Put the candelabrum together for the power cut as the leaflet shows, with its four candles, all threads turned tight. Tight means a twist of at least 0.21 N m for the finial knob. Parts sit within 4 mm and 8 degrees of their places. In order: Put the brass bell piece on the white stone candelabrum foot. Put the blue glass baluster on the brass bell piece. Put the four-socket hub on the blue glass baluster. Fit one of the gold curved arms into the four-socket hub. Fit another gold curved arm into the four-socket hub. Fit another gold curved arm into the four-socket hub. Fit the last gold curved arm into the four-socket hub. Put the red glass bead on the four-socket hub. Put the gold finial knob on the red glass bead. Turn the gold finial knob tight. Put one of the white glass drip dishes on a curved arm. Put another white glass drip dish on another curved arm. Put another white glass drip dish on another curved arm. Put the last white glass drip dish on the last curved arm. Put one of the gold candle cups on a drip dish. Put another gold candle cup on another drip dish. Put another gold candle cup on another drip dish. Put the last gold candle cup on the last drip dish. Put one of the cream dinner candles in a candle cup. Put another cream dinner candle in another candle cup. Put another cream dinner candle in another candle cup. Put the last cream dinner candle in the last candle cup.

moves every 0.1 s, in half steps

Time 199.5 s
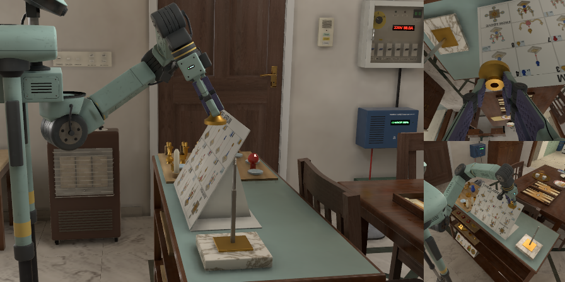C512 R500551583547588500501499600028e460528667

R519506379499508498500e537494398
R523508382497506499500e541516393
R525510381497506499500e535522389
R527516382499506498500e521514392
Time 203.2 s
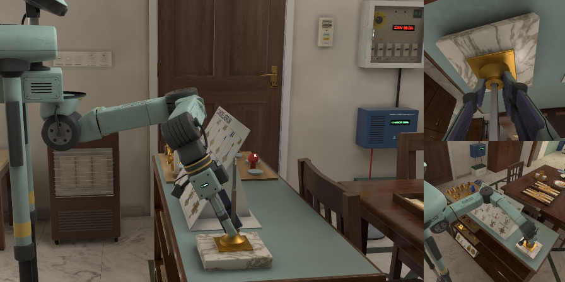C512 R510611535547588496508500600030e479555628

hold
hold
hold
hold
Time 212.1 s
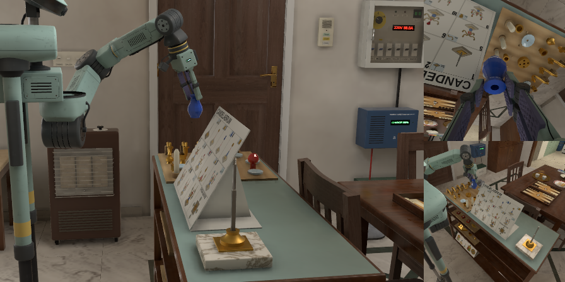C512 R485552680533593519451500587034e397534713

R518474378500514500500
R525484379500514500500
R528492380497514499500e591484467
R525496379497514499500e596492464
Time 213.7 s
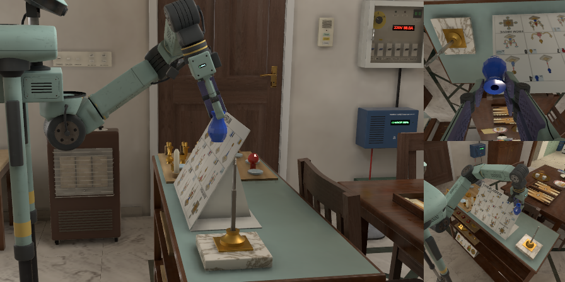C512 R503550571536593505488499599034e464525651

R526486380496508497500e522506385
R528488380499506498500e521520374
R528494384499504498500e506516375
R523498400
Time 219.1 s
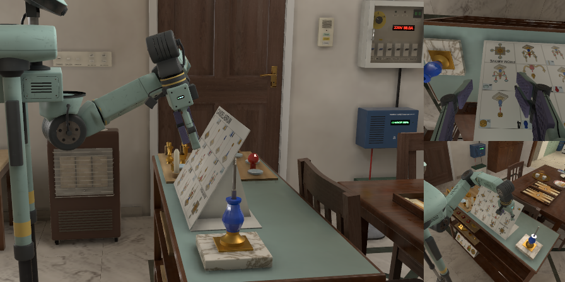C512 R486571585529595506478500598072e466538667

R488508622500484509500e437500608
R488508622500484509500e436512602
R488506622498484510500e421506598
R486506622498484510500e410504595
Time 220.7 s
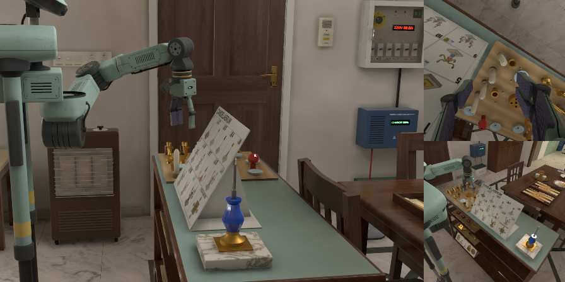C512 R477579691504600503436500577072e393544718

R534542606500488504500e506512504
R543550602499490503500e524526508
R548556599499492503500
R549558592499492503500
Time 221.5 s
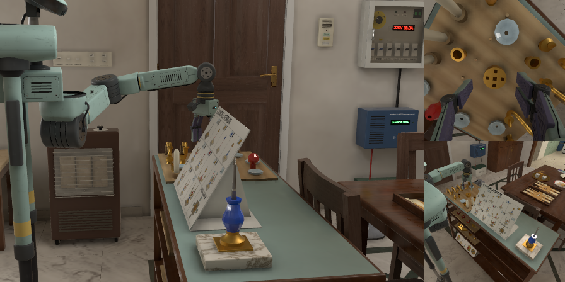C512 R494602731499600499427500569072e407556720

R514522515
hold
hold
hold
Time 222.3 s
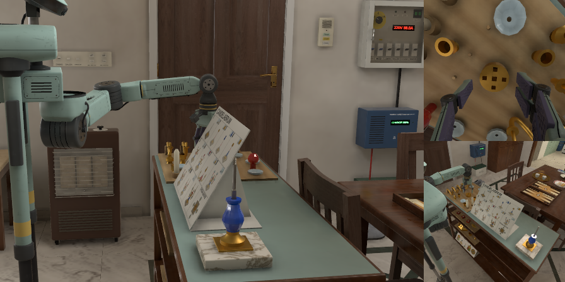C512 R496613733500600500427500569072e408562721

R500546500
R500530500
R500514500
hold
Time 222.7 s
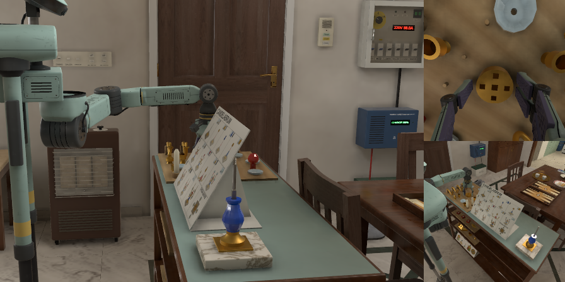C512 R496620733500600500427500569072e407565721

hold
hold
R500500500500500500476
hold
hold
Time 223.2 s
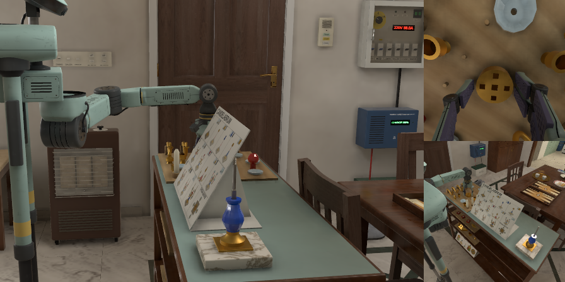C512 R496620733500600500427500569064e407565721

hold
hold
hold
hold
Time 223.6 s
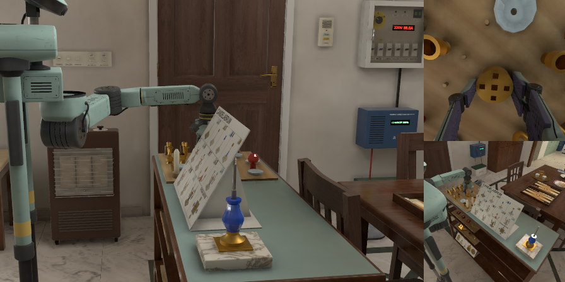C512 R496620733500600500427500569057e407565721

hold
R500496500
R498478496
R495456489
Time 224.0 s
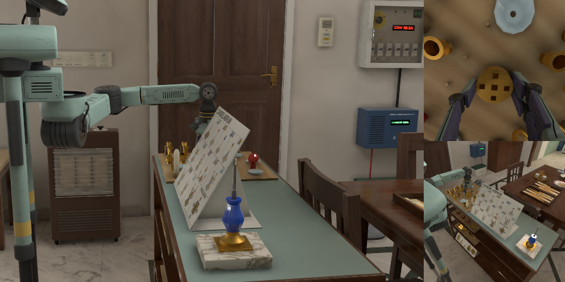C512 R496617732500600500427500569057e407564721

R483434470
R470422448500502500500
R461416430500506500500
R457416421498508501500
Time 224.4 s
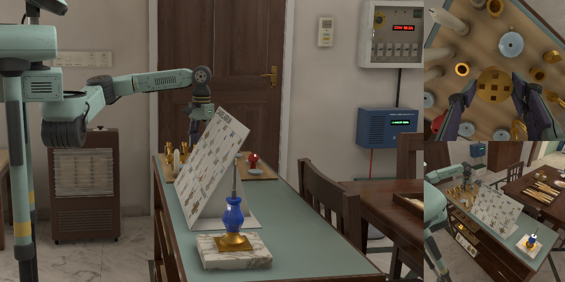C512 R489601720500600501429500571057e401556721

R456418415498508501500
R460422413498508501500
R463426407498508501500
R467430400498508501500
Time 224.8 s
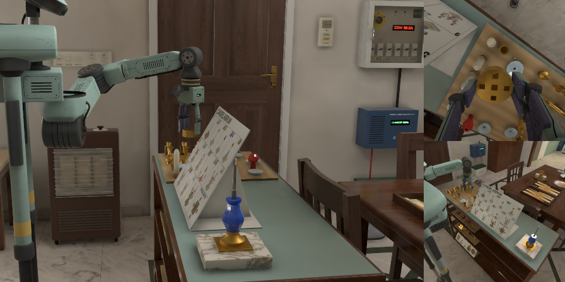C512 R481584700501600501434500575057e395547719

R478440395498510501500
R488446388498512501500
R499454385498512501500
R509462382498512501500e554458474
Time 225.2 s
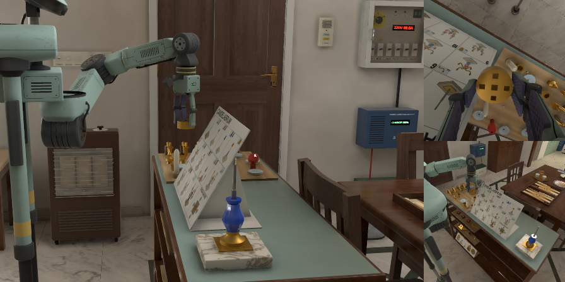C512 R479573676500600501440500580057e400539715

R517466380498512501500e562454468
R522468380498512501500e568458462
R524470380498512501500e588482466
R526472380499514498500e597492462
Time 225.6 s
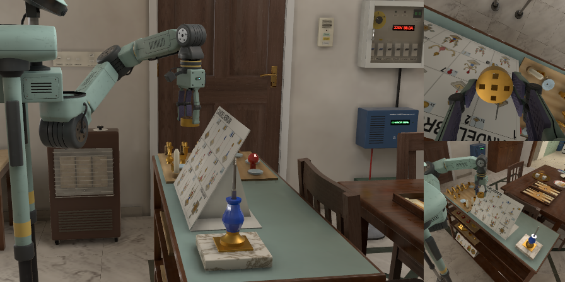C512 R484567649500600501448499585057e416531708

R527474382499514498500e597492453
R527474378498512501500e603498443
R529478381500512500500
R530480383499512498500e589494428
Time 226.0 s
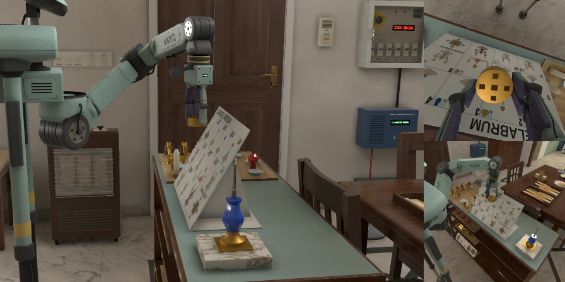C512 R490562623499600501457499590057e438529695

R528474380499512498500e589500419
R527474382497512499500
R529476381497512499500
R530478383499510498500e566502399
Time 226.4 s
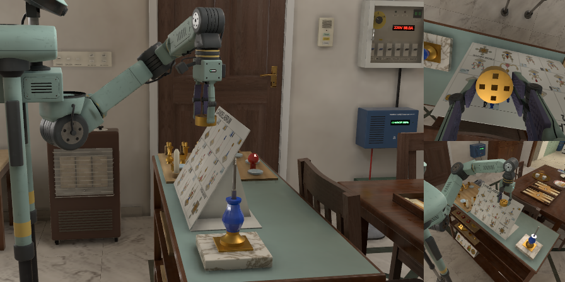C512 R496557597499600500465499594057e455527675

R531484380499510498500e565512391
R530494379499510498500
R530500379499510498500
R531502380499508498500
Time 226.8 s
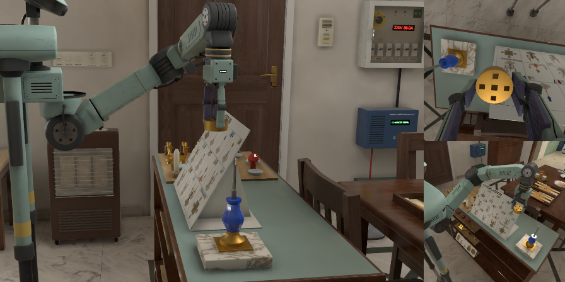C512 R503555570499600501472499596057e467528649

R531506380499506498500
R530510383498506496500
R529514386498506496500
R530516392
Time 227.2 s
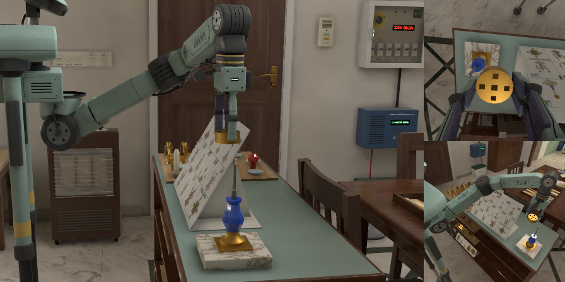C512 R509558545499600501476499597057e469531621

R523520415
R516522446
R511512477
hold
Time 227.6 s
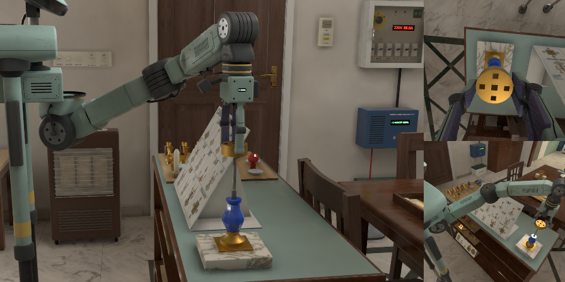C512 R512562534500600501476499597057e467534605

hold
R500498500
hold
R500502500
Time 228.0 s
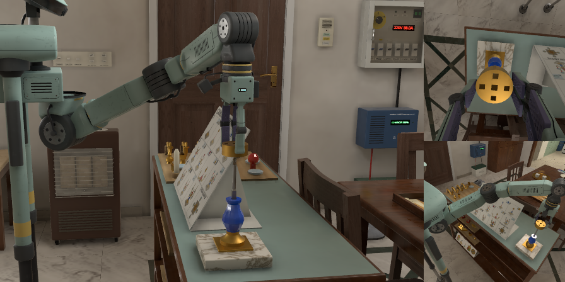C512 R512562534500600500476500597057e467534605

R501506502
R501508502
R501508502
R499508503
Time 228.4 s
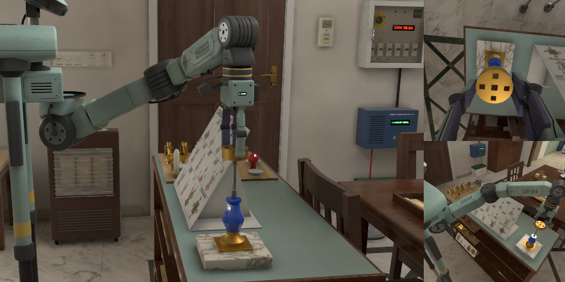C512 R512564535500600500476500597057e468535606

R498508501
R500508500
R500510500
R500510500
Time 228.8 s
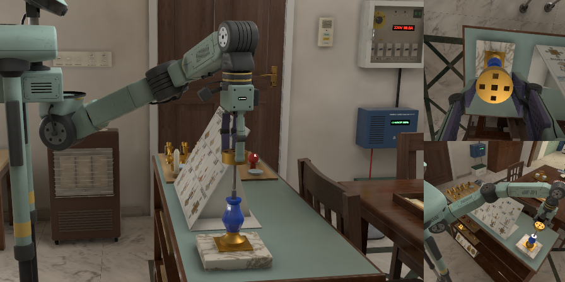C512 R512567535500600500476500597057e468536608

R500508500
R500508500
R500508500
hold
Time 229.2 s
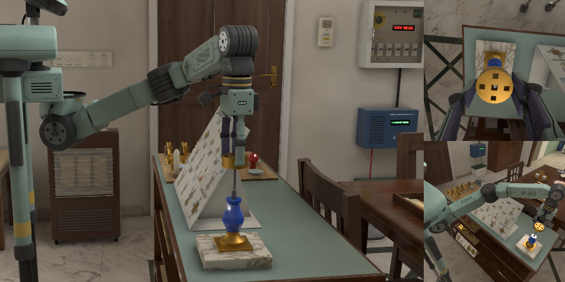C512 R512569534500600500476500597057e469537608

R499500503
hold
R500498500
R499500498
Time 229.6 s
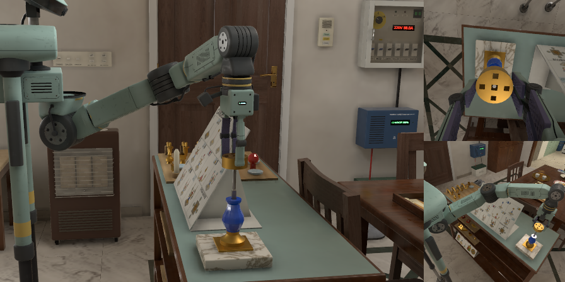C512 R512569535500600500476500597057e469537609

R500514500
R500528500
R500536500
R500538500
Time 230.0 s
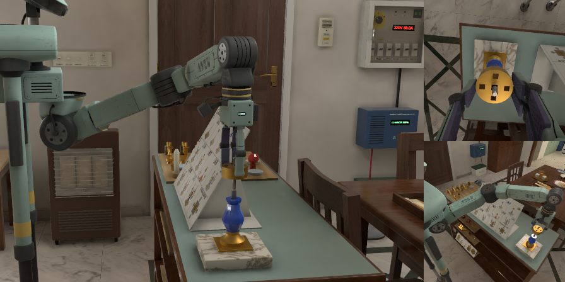C512 R512576535500600500476500597057e471539611

R500540500
R498538501
R498536501
R500534500
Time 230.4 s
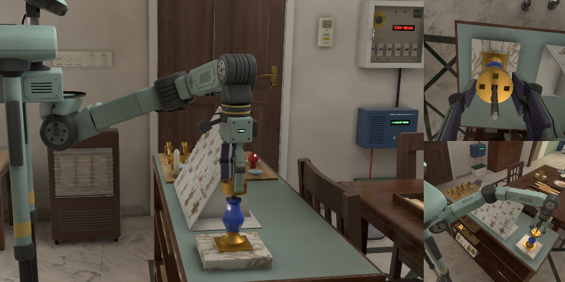C512 R512585535500600500476500597057e473543614

R500526500
R500514500
R500504500
hold
hold
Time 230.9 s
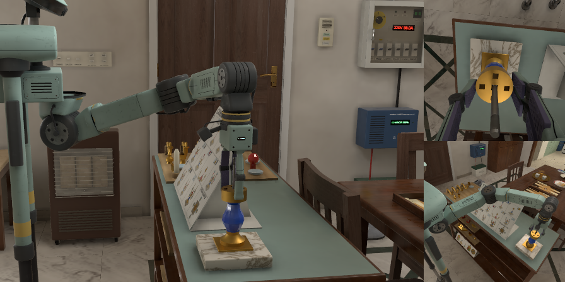C512 R512588535500600500476500597057e474545615

R498500501500500500515
hold
R500500500
hold
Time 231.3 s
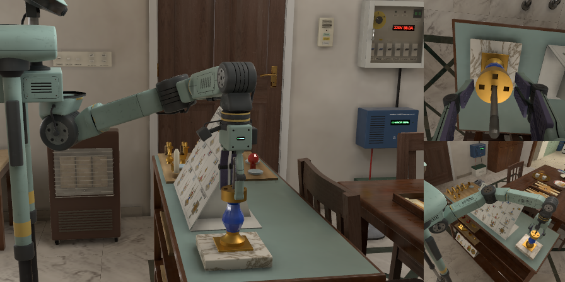C512 R512588535500600500476500597071e474545615

hold
hold
R489492496
R470480493
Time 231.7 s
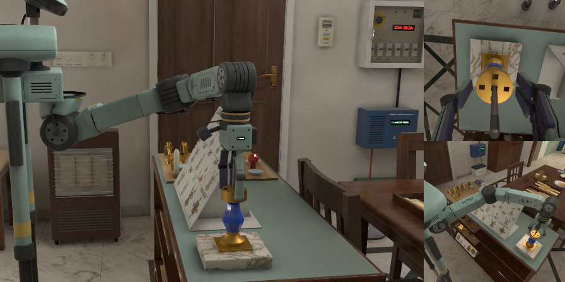C512 R511587534500600500476500597072e474545615

R456472492
R455472500
R457476521
R457484554501496502500
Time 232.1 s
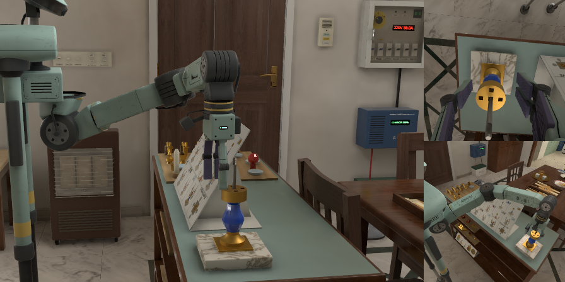C512 R501581535501600500476500597072e473541619

R456490584501492502500
R456492606501488502500e493478619
R457494612499484503500
R458496614499482503500
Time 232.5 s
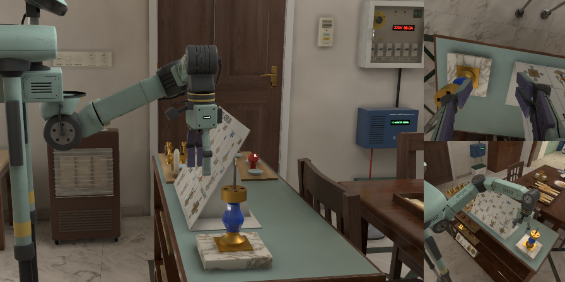C512 R492580556501600500467501594072e472536643

R460498615501480502500
R460498619502478504500
R460500619502476504500
R466502617502476504500
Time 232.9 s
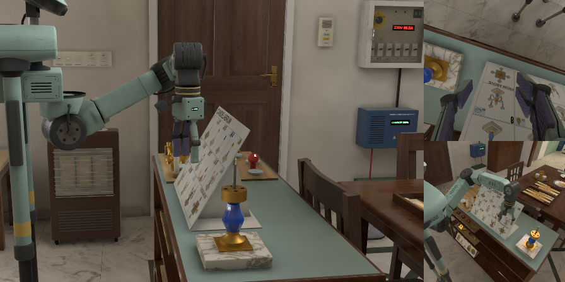C512 R483579582501600499453501588072e464535669

R469506620501474502500
R474510620501472502500
R475512623502470504500
R477514622502470504500
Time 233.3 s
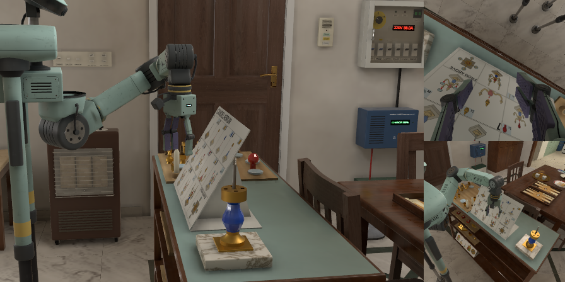C512 R477581608500600499435501576072e449539692

R478514620501470502500e408520585
R477514618503470501500
R474512620503468501500
R473512622501468502500
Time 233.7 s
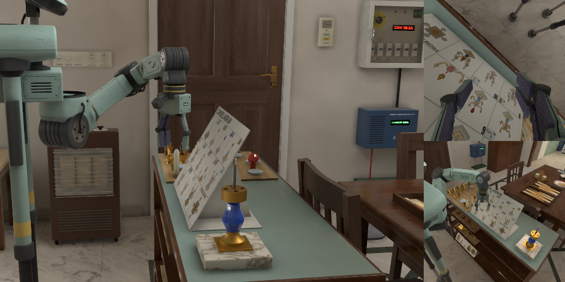C512 R471584634500600500419500559072e427545710

R474512620501470502500e373504546
R475514621501468502500e366498536
R471512619501468502500e376508525
R472514620500470500500e378502510
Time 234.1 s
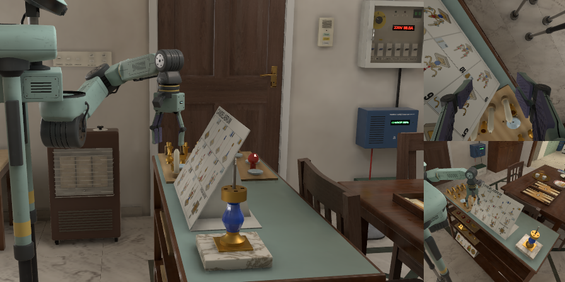C512 R465587660500600499408500539072e400548719

R475514621502470499500e388502503
R472512616503472501500e400498495
R471514619501472502500e409492486
R471514619502474499500e422502487
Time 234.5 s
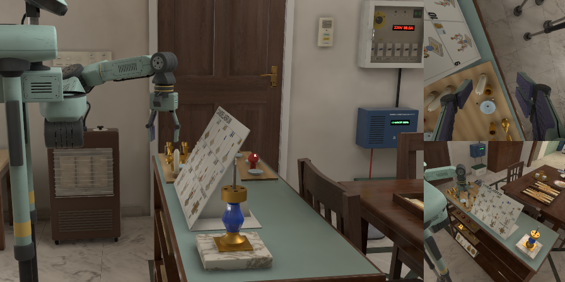C512 R460590683500600499402500520072e377547718

R472514616502474499500e436516491
R472514616503476501500
R472516616503478501500
R471518619500480500500e462492485
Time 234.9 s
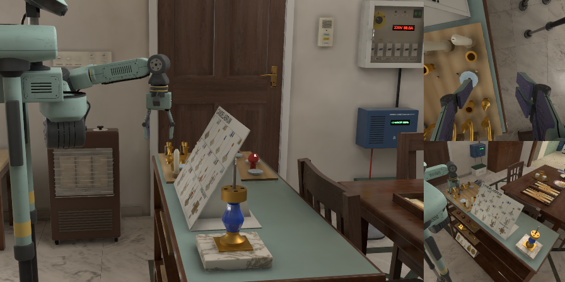C512 R453593712500600499400500499072e365552716

R472520616502482499500e472482484
R475520617503484501500e487502495
R476522616503488501500e497516504
R477524613502492499500
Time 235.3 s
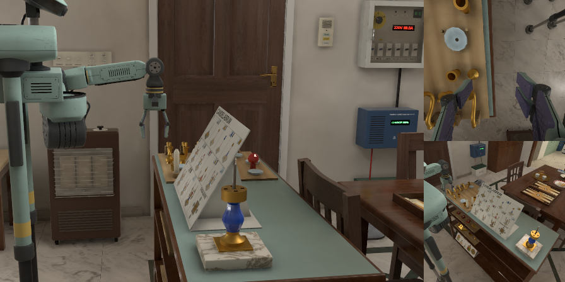C512 R446598737500600499401499487072e361552715

R482522596502494499500
R488518571
R495512545
R500506518
